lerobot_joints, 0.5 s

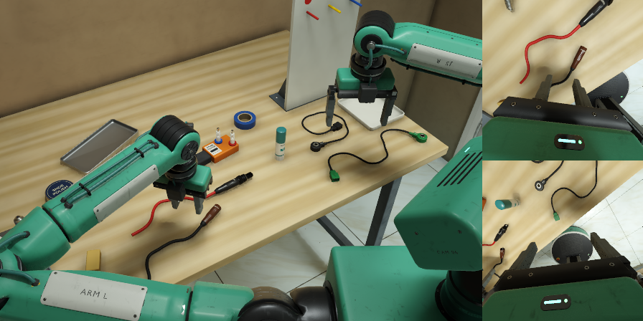R joints 111 12 -90 83 -70 97 -109, 578 27 997, 0 0 -100, 0 -100 0, 110. L joints -47 97 58 128 97 -89 27, 431 398 884, 12 -3 -99, -30 -95 -1, 43. Torso joints 457. Camera -272 295 1673, 73 -1 -68, -1 -100 0
{"right_j1.pos": 110.9, "right_j2.pos": 12.4, "right_j3.pos": -90.2, "right_j4.pos": 82.7, "right_j5.pos": -70.3, "right_j6.pos": 96.7, "right_j7.pos": -108.6, "right_grip.pos": 100, "left_j1.pos": -47.0, "left_j2.pos": 96.9, "left_j3.pos": 58.0, "left_j4.pos": 128.3, "left_j5.pos": 96.5, "left_j6.pos": -89.1, "left_j7.pos": 26.7, "left_grip.pos": 39, "t1.pos": 456.9}

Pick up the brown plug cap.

{"right_j1.pos": 110.8, "right_j2.pos": 12.4, "right_j3.pos": -90.2, "right_j4.pos": 82.8, "right_j5.pos": -70.3, "right_j6.pos": 96.6, "right_j7.pos": -108.5, "right_grip.pos": 100, "left_j1.pos": -46.6, "left_j2.pos": 102.8, "left_j3.pos": 51.2, "left_j4.pos": 128.2, "left_j5.pos": 94.7, "left_j6.pos": -74.2, "left_j7.pos": 16.5, "left_grip.pos": 39, "t1.pos": 457.7}
